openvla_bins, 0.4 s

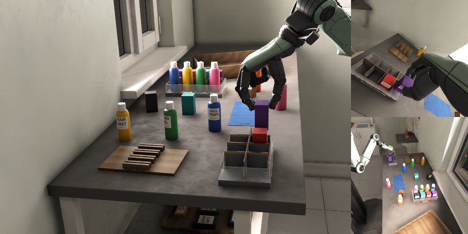R 214 -37 1083, 6 94 34, -97 -2 25, 29, tips 19 30 149, 30 78 150, 8 79 150, -13 51 67. Base. Camera 482, -6 -94 -34

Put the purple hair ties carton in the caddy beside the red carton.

128 134 130 124 131 128 32 128 128 128 128 128 128 128 128 128 128 128 128 128 128 128
